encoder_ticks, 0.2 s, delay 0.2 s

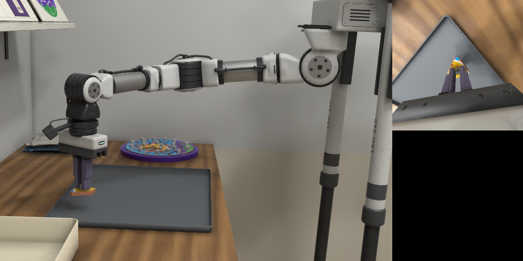R joints 17 83 -89 68 83 -88 -2, 851 181 808, 1 0 -100, 79 -62 1, 11. Torso joints 606. Base. Camera 730 1363 1184, -12 -97 -20, -99 11 4
2247,2995,1037,2821,2990,1045,2030,11,606,0,0,2048

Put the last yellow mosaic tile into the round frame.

2456,2999,1022,3013,2997,1031,1871,0,604,0,0,2048
